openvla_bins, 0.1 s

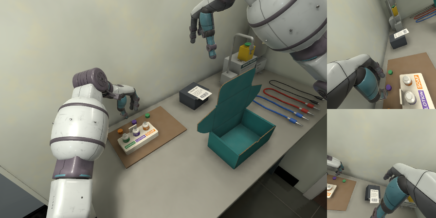R 133 -219 595, 8 74 66, -31 -61 73, 85, tips 21 -14 152, 22 130 152, 9 54 93. L -153 8 784, 8 74 66, -43 63 -65, 38, tips 21 -29 153, 33 -87 155, 9 -87 155. Base. Camera 1471, -8 -74 -67

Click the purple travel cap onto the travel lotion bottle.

128 128 128 128 128 128 184 128 128 128 128 128 128 128 128 128 129 134 136 128 132 131 82 128 128 128 128 128 128 128 128 128 128 128 128
